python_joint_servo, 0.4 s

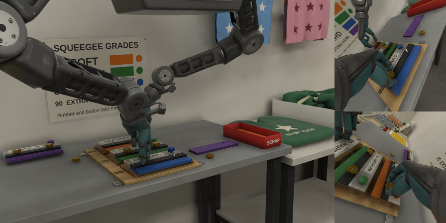R joints 27 44 -82 110 42 -37 -12, 281 -35 903, -1 0 -100, 18 98 0, 18, tips 15 31 124, 23 63 125, 7 64 125, -10 42 56. L joints -37 48 -60 125 -45 -43 55, 58 85 902, -1 0 -100, -79 62 1, 31, tips 15 -24 124, 23 -70 126, 6 -69 125, -10 -40 66. Torso joints 576. Base. Camera -773 578 1236, 80 -56 -21, -58 -82 -3
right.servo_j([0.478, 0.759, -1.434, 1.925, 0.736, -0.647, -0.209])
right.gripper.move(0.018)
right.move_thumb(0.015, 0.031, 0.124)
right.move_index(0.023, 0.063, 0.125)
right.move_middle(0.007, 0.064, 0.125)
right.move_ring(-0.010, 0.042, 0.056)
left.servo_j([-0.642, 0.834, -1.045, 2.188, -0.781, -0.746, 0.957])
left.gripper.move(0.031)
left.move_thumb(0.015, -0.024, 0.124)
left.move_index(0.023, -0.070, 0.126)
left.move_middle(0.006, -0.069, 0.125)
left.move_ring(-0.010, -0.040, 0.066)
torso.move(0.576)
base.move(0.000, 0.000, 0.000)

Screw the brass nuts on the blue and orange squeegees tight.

right.servo_j([-0.076, 0.586, -1.022, 2.018, -0.156, -0.936, 0.671])
right.gripper.move(0.002)
right.move_thumb(0.016, 0.042, 0.121)
right.move_index(0.023, 0.058, 0.124)
right.move_middle(0.006, 0.058, 0.123)
right.move_ring(-0.010, 0.043, 0.056)
left.servo_j([-0.882, 0.467, -0.909, 2.071, -1.177, -1.120, 1.553])
left.gripper.move(0.020)
left.move_thumb(0.015, -0.029, 0.124)
left.move_index(0.023, -0.064, 0.126)
left.move_middle(0.006, -0.064, 0.125)
